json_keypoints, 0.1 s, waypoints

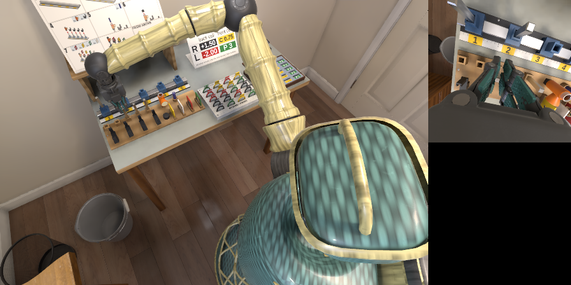R 774 -353 80, 10 -10 -99, -72 -70 -1, 9. Base. Camera 232 148 817, 14 -49 -86, -97 -26 -1
{"arm": {"points": [761.9, -341.3, 198.8, 784.4, -342.6, 80.0, 763.5, -362.9, 79.9]}, "base": [0.0, 0.0, 0.000]}

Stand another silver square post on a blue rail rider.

{"arm": {"points": [762.8, -343.3, 227.0, 781.3, -346.5, 108.0, 766.7, -360.7, 107.9]}, "base": [0.8, 0.0, 0.000]}
